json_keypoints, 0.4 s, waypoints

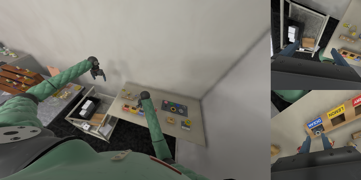R 602 46 89, 0 0 -100, 34 94 0, 36. L 741 543 260, 0 0 -100, 0 -100 0, 110. Base. Camera 136 25 905, 64 14 -76, 22 -98 0
{"right": {"points": [601.7, 46.6, 209.0, 592.2, 20.1, 89.0, 611.5, 72.8, 89.0]}, "left": {"points": [741.3, 543.7, 380.2, 741.0, 478.4, 260.4, 741.1, 608.4, 260.1]}, "base": [0.0, 0.0, 0.000]}

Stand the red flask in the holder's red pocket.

{"right": {"points": [634.4, -39.6, 217.1, 636.8, -70.9, 97.2, 632.5, -9.0, 97.1]}, "left": {"points": [741.8, 542.3, 380.4, 741.6, 477.2, 260.5, 741.6, 607.2, 260.4]}}
